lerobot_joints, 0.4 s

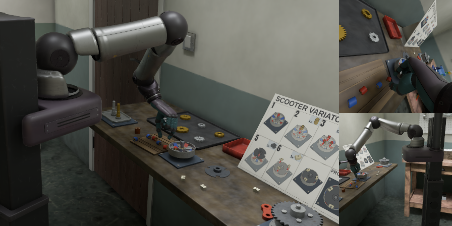R joints 27 79 51 90 83 -86 -50, 525 -51 60, -24 -8 -97, 30 -95 0, 10, tips 15 29 124, 15 64 125, 6 44 74, -10 41 66, -21 39 60. Torso joints 848. Base. Camera -611 -820 624, 79 52 -33, 57 -82 7
{"j1.pos": 26.7, "j2.pos": 78.7, "j3.pos": 50.6, "j4.pos": 90.4, "j5.pos": 83.0, "j6.pos": -86.1, "j7.pos": -49.7, "grip.pos": 11, "thumb_x.pos": 15.1, "thumb_y.pos": 28.8, "thumb_z.pos": 124.1, "index_x.pos": 15.2, "index_y.pos": 64.5, "index_z.pos": 125.4, "middle_x.pos": 6.4, "middle_y.pos": 43.8, "middle_z.pos": 73.9, "ring_x.pos": -9.9, "ring_y.pos": 40.5, "ring_z.pos": 66.0, "little_x.pos": -21.3, "little_y.pos": 38.9, "little_z.pos": 59.7, "t1.pos": 848.4, "forward.pos": 0.0, "left.pos": 0.0, "turn_left.pos": 0.0}

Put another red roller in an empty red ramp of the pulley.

{"j1.pos": 26.8, "j2.pos": 81.5, "j3.pos": 48.2, "j4.pos": 89.5, "j5.pos": 80.6, "j6.pos": -83.4, "j7.pos": -49.4, "grip.pos": 12, "thumb_x.pos": 15.2, "thumb_y.pos": 27.8, "thumb_z.pos": 124.1, "index_x.pos": 15.1, "index_y.pos": 66.2, "index_z.pos": 125.5, "middle_x.pos": 6.5, "middle_y.pos": 44.1, "middle_z.pos": 73.5, "ring_x.pos": -9.9, "ring_y.pos": 40.5, "ring_z.pos": 66.0, "little_x.pos": -21.1, "little_y.pos": 39.0, "little_z.pos": 59.9, "t1.pos": 848.4, "forward.pos": 0.0, "left.pos": 0.0, "turn_left.pos": 0.0}
